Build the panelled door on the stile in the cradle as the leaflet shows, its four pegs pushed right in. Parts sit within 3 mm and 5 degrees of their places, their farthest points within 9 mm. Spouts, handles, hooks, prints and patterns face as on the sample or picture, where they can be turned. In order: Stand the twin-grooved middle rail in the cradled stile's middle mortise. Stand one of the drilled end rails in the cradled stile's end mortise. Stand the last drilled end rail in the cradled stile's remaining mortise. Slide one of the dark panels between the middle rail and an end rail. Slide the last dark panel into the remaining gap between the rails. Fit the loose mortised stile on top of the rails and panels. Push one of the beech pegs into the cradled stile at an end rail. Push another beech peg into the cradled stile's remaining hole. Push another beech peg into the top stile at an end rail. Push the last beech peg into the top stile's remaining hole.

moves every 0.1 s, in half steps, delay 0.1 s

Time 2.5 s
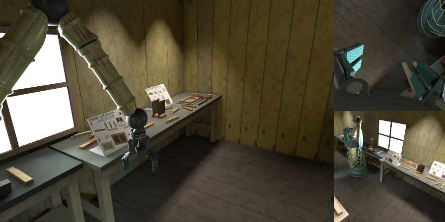C517 R470626445500600500401500515112e409466433

hold
R500494500
R500482500e500484500
R498468501e502468499
R497454499e498456501
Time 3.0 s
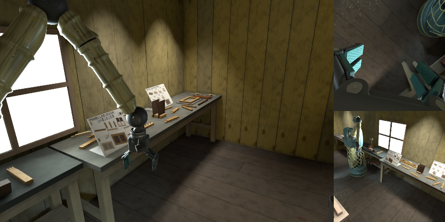C517 R470624445500600500401500515112e408465433

R499446498e491452499
R500450500e494456500
R498458501e498460501
R498462501e503462501
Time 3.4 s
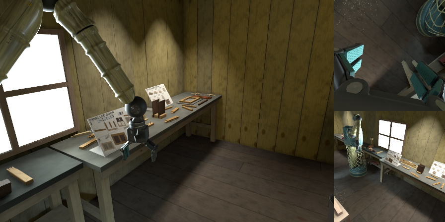C517 R470613444500600500401500515112e407455432

R498462501e503460501
R499460498e501460502
R499458498e500458500
R498462501e504460500
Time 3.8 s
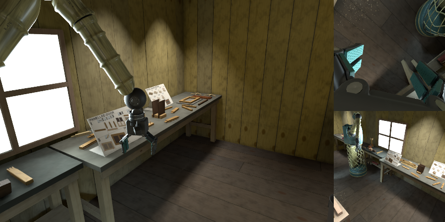C517 R470605444500600500401500515112e407446433

R498474501e511468500
hold
R500498500
hold
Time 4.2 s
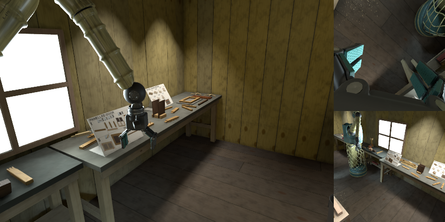C517 R470601444500600500401499515112e409440433

hold
hold
B500500499
B500500494
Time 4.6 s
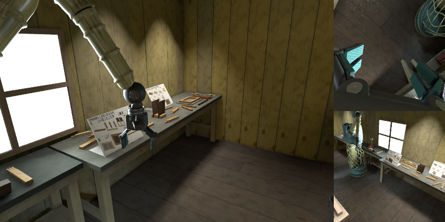C517 R470600444500600500401500515112e409440433

B500500485
B500500474
R500498496 B500500464
R502498495 B500500455
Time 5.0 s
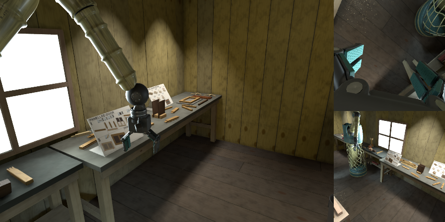C517 R475600435500600500402500520112e412440428

B500500447
B500500440
R499500498 B500500434
B500500427
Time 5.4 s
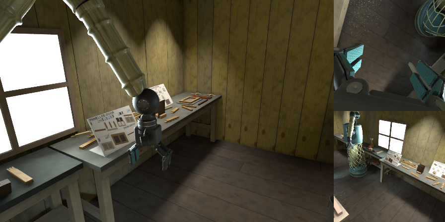C517 R486600405500600500407500536112e422440410

R498498497 B500500423
B500500421
B500500420
B500500419
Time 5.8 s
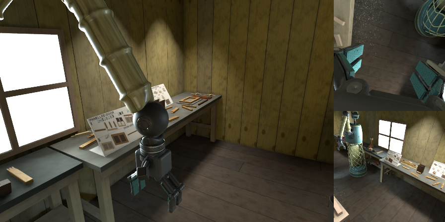C517 R492600360500600500418499557112e431440381

B500500421
B500500424
B500500428
B500500433
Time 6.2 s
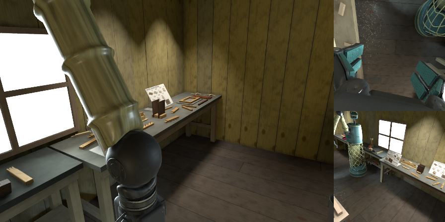C517 R488600315500600501433499574112e433440349

B500500439
B500500448
B500500456
R501498504 B500500465
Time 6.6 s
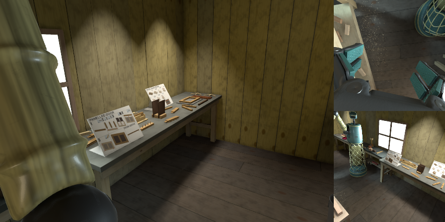C517 R478600283500600501447499585112e430440324

B500500475
R501500504 B500500485
R501500504
R501498504 B502500500
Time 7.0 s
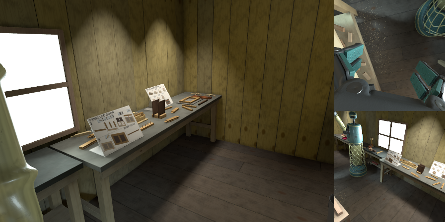C517 R473600272500600501453499588112e427440314

B506500502
B510500503
B513500504
B517500504
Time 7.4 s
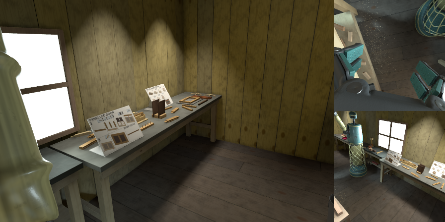C517 R476600274500600501453500588112e429440316

B521500505
B524500506
B527500506
B531500507
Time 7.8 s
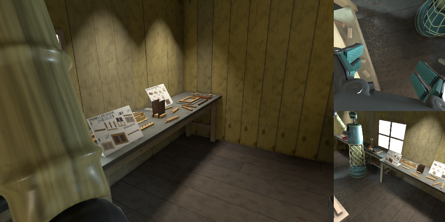C517 R485600282500600501451500587112e437440322

B534500508
B537500509
B541500510
B544501510
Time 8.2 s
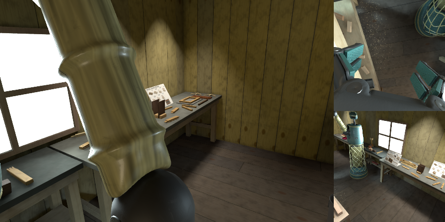C517 R501600293500600501449500586112e451440332

B546501511
B549501510
B553501510
B555501511
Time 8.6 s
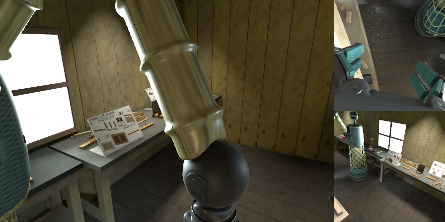C517 R521600310500600500446500584112e469440347

B557501512
B559501513
B562501513
B563501513
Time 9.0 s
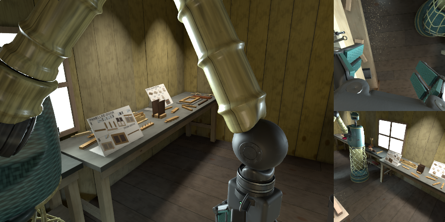C517 R544600331500600501443500582112e491440365

B565501514
B567501515
B568501515
R499500502 B570501515
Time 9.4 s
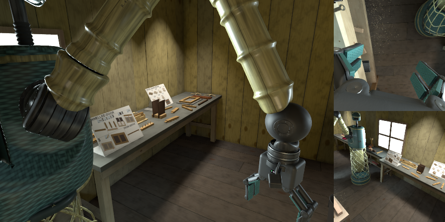C517 R570600355500600500439500580112e515440387

B571501515
B571501516
B573501516
B573501516
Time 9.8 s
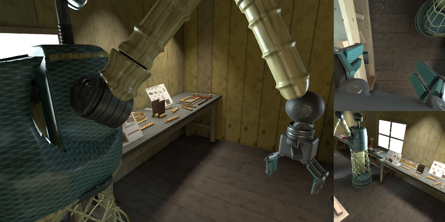C517 R597600384500600500436500577112e540440412

B574501517
B573501516
B573501516
B573501517
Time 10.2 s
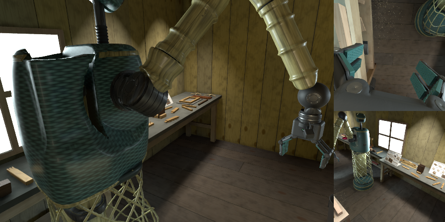C517 R623600414500600500432500573112e565440440

B572501516
B573501516
B572501516
B570501516
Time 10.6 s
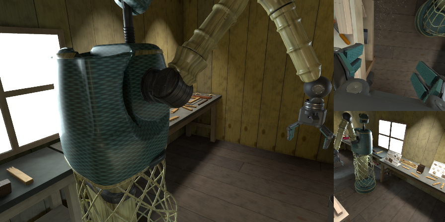C517 R648600445500600500428500570112e588440468

B570501516
B568501515
B567501515
B565501515
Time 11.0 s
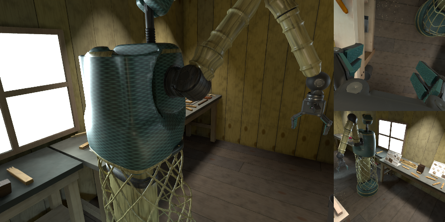C517 R669600476500600500425500566112e609440497

B563501514
B561501513
B559501513
B557501512
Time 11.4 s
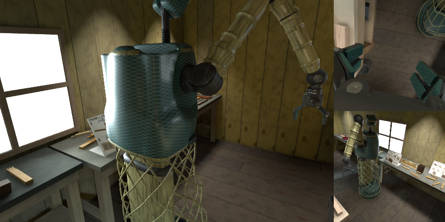C517 R688600505500600500422500563112e626440523

B555501511
B552501511
B549501510
B546501509
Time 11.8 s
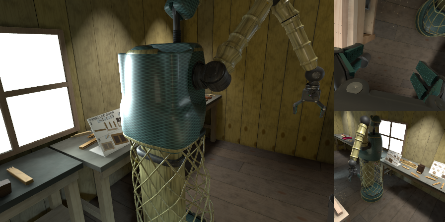C517 R703600530500600500420500560112e641440547

B544501509
B541501508
B537500507
B533500506
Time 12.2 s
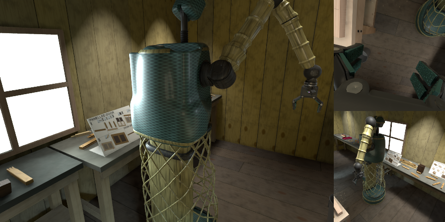C517 R714600551500600500418500558112e652440566

B531500507
B528500507
B524500506
B520500505
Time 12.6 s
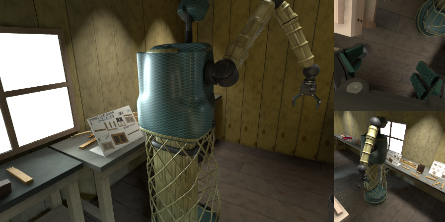C517 R721600565500600500417500556112e659440580

B516500504
B513500504
B509500503
B505500502
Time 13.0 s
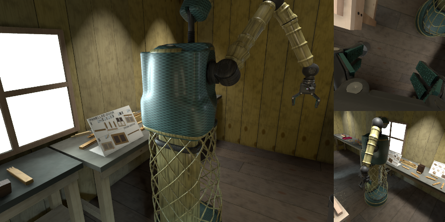C517 R724600572500600500417500556112e663440587

hold
hold
hold
hold
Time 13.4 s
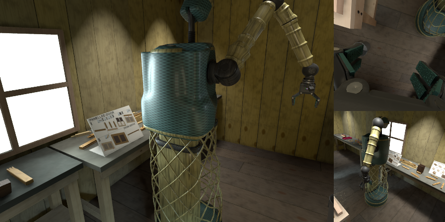C517 R725600573500600500417500555112e664440589

hold
hold
hold
hold
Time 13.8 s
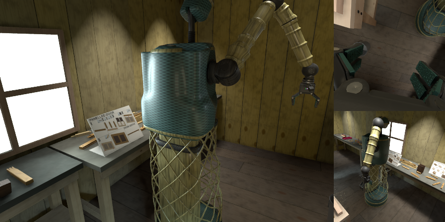C517 R725600573500600500417500555112e664440589

B500500501
B500500505
B501500511
B501500518
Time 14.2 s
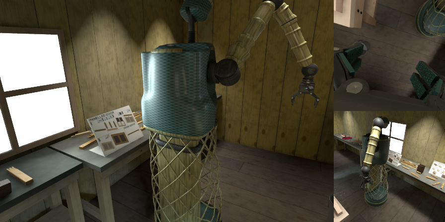C517 R725600575500600500416499554112e664440589

B501500523
R499500504 B501500528
B501500533
R499498501 B501500539
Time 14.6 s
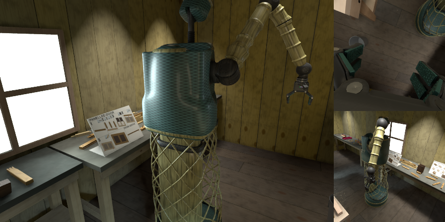C517 R724600590500600500412499548112e662440599

B502500544
B502500549
R498500504 B502500553
B502500557
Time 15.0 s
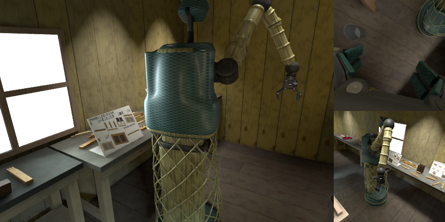C517 R719600617500600500407499536112e657440616

B502500562
B503500566
B503500569
R496498502 B503500572
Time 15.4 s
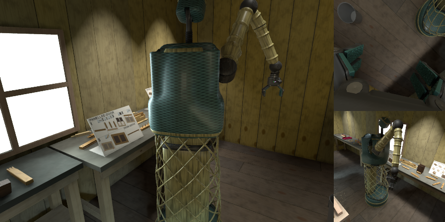C517 R706600652499600500401499517112e646440639

B503500575
B503500578
R498498501 B503500580
B503500582
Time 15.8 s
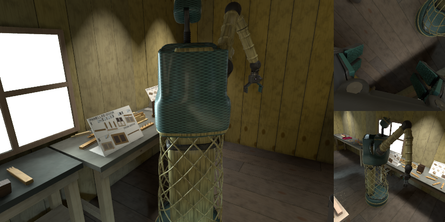C517 R682600690499600500400499494112e627440663

B503500584
B504500585
B504500585
B503500586
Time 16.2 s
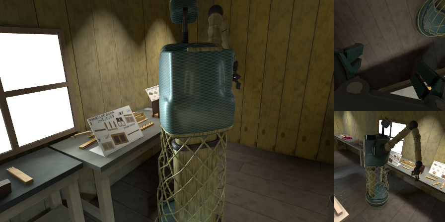C517 R646600725499600500405499469112e600440685

B503500586
B504500586
B504500585
B503500585
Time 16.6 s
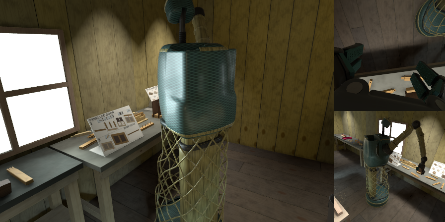C517 R602600750500600500416499446112e567440699

B503500583
B503500580
B503500579
B503500576
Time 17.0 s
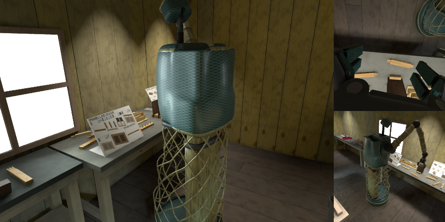C517 R555600762500600500432499427112e533440704

B504500573
B503500570
B503500567
B503500563
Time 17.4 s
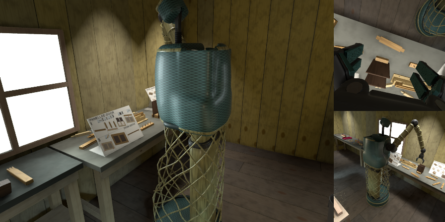C517 R511600763500600499450500414112e503440702

R503498497 B503500559
B502500554
B502500549
B502500545
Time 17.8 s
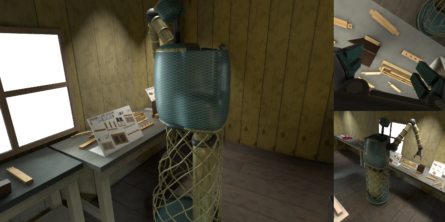C517 R478600757500600500465500406112e479440695

B502500539
B501500535
R503500501 B501500530
B501500524
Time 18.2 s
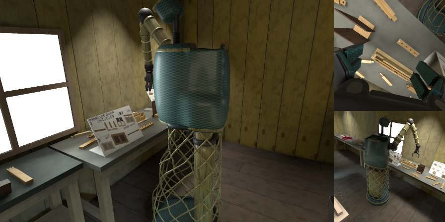C517 R457600750500600500476500403112e464440688

B501500518
R503498501 B501500512
B500500507
hold
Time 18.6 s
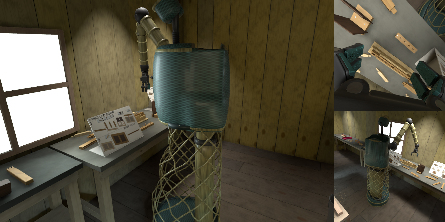C517 R448600747500600500481500402112e457440684

hold
hold
R499500498
hold
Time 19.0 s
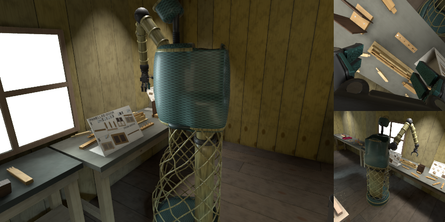C517 R448600746500600500481500402112e457440684

hold
E499501
E483507
E454518
E422531
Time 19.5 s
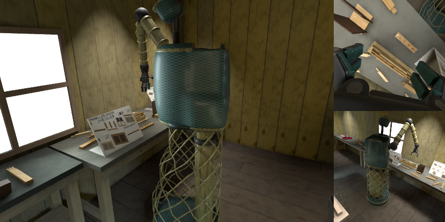C517 R448600746500600500481500402112e457440684

E400539
E397541
E417533
E449520
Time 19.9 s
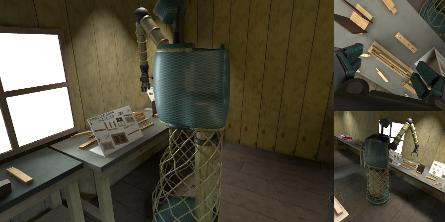C517 R448600746500600500481500402112e457440684

hold
hold
hold
hold
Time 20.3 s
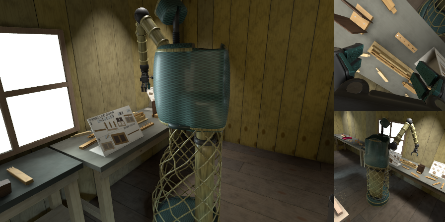C517 R448600746500600500481500402112e457440684

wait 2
R506506499500506500500
R512512501502512501500e484510502
R521520502502520501500e477518502
R527528503503526499500e484520513
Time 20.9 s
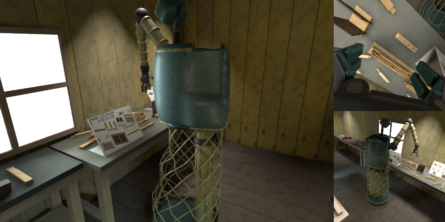C517 R449602746499600500477500403112e456441684

R532536502503532499500
R535538505503536502500
R537538506503536502500
R538538504502536501460
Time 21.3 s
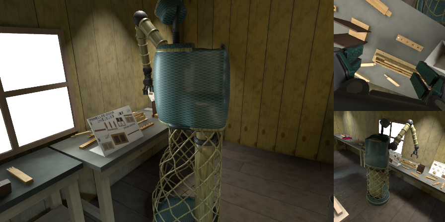C517 R456609747499600502455501411112e454445689

R537538503502536501460e516520544
R535538502503536502460e524516547
R537538503503538502500e525518548
R537538503503538502500e529518551
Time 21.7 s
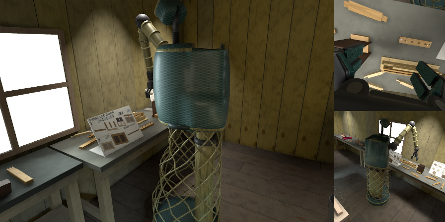C517 R463618748499600504433502426111e457449699

R534538503502536501469e535518552
R535538502502536501500e541520554
R537536503502536501500e547520556
R538536504502536501500e556520560
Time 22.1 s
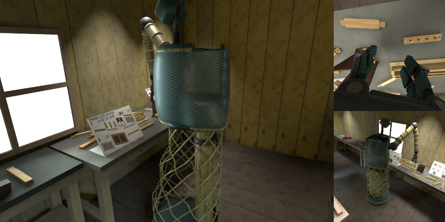C517 R471626750499600505415502448066e464454710

R537536503502536504500e567522562
R537538503502536504500e576524563
R537536503501536503500e584526561
R537536503499536502500e596528562
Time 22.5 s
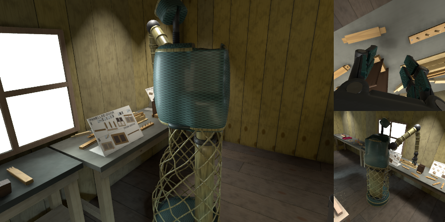C517 R479634751499600507404500473066e478459723

R537536503499536502500e601532561
R537538506499538502500e604538557
R536536507499536502500e601540551
R535538505499536502500e594542544
